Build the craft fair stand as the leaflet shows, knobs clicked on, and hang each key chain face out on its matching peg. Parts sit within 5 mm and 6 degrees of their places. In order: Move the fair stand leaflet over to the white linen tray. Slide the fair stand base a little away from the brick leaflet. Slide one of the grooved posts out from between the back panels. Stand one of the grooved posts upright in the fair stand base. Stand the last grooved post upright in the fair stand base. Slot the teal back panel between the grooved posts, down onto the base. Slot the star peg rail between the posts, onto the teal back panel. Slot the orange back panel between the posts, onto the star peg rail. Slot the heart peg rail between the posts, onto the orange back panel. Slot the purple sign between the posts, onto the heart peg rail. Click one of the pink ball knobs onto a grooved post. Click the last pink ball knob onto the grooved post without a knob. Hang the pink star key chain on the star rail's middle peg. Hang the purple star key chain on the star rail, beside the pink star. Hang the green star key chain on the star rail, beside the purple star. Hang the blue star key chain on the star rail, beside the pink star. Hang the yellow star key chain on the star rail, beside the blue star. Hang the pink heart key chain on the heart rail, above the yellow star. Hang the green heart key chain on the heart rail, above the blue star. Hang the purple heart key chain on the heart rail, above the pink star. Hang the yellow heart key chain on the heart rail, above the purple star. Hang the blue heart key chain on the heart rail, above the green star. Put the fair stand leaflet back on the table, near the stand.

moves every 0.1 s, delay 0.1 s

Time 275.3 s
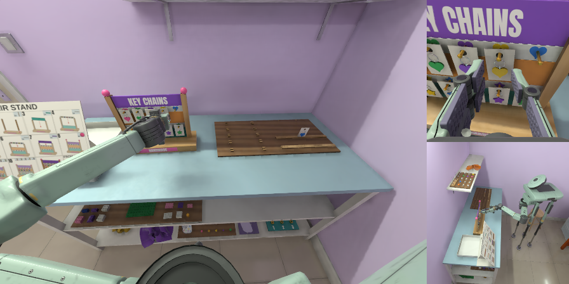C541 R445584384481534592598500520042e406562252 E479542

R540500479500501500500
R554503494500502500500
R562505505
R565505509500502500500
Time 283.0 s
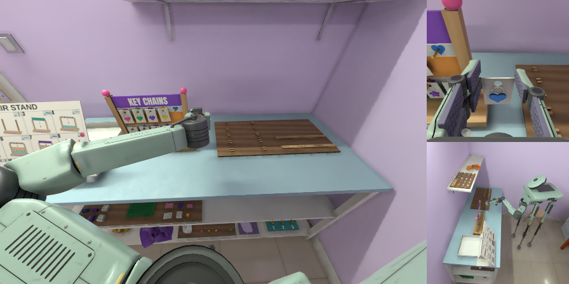C541 R483579382495534594600500505045e413554276 E479542

R439496496
R454498511
R468502525500499500500
R483504529
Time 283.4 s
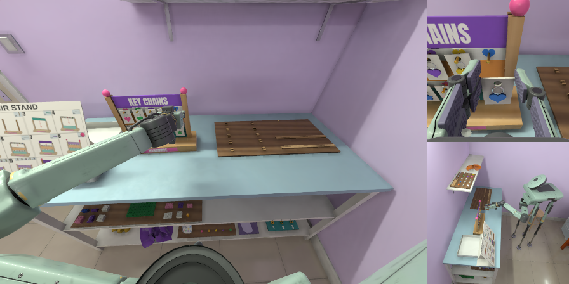C541 R459578384495534594600500505045e407557255 E479542

R493504524
R499501514
hold
R500500500
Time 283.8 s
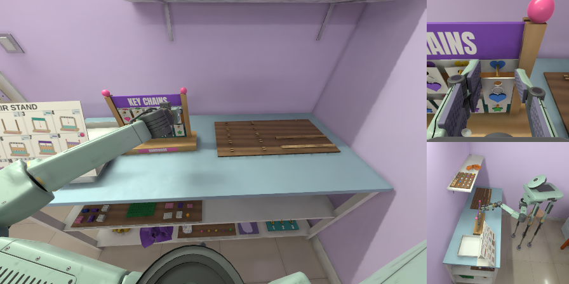C541 R456579392494534594600500506045e408558260 E479542

hold
R500500501
R500500505
R500501509
R500502509
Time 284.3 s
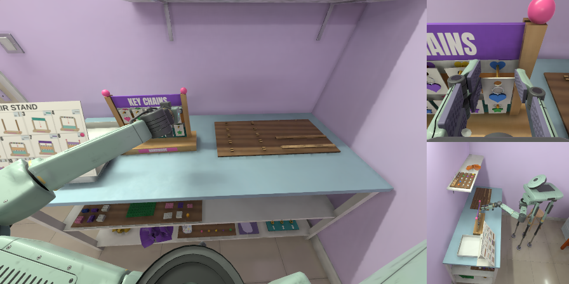C541 R456579393494534594600500506045e408558261 E479542

R500502507500500500510
R499502504500500500508
R499501501
hold
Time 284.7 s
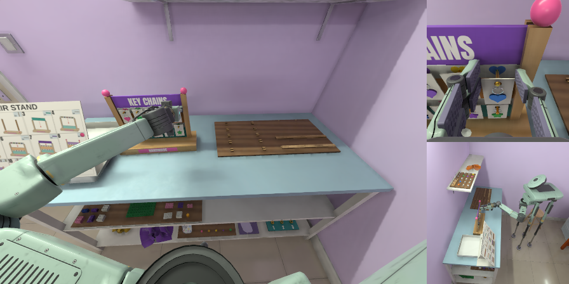C541 R456580396494534594600500506050e408559264 E479542

R500501499500499500500
R501504497500497500500
R502507495500495500500
R502509494500494500500
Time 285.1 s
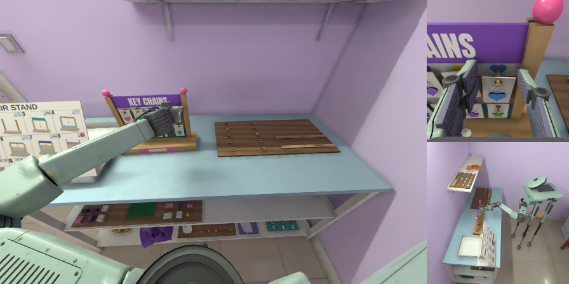C541 R456580395492534594600500508054e408559264 E479542

R502509494500494500500
R501508494500494500500e500509507
R501507494500495500500e500506505
R501504496500497500500e501502504
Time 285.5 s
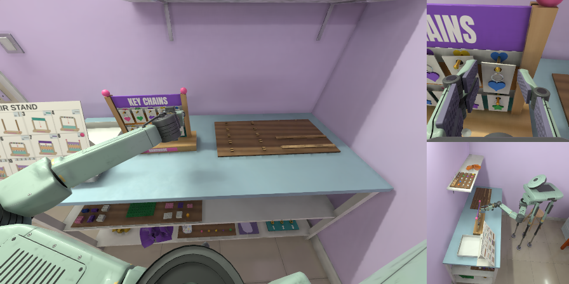C541 R457585392483534592598500518054e408563267 E479542

hold
hold
R500500501500500500482
hold
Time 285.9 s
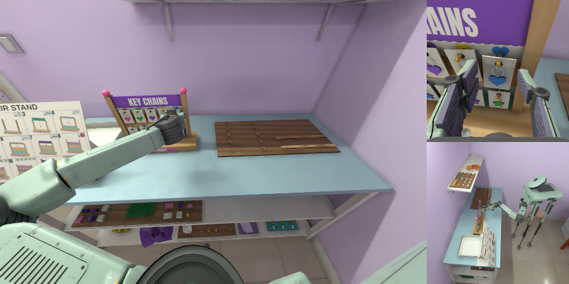C541 R457585392481534592598500520053e408563268 E479542

R500500500
hold
hold
hold
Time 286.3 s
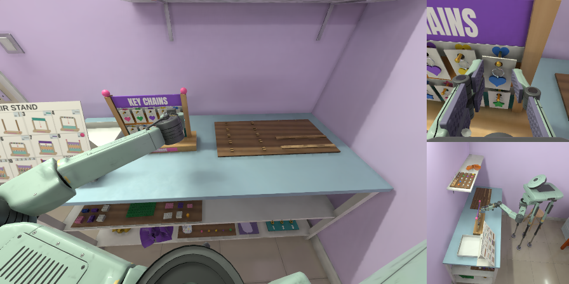C541 R457585392481534592598500520036e408563268 E479542

hold
R500500503
R500500507
R499500509
R499500508
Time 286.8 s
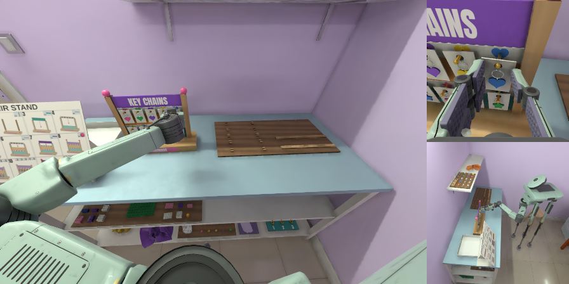C541 R457585393481534592598500520036e408563269 E479542

hold
hold
hold
hold
